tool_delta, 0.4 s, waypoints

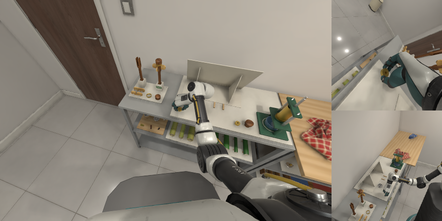R 90 636 498, 2 97 24, -100 0 8, 21, tips 15 29 124, 23 65 126, 5 65 125, -10 40 60, -21 39 54. Base. Camera 705, 0 80 61, 100 0 0

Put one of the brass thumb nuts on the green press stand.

R501425441502500510485t503532487i498481492m500484493r500501497l500501497 B500500500
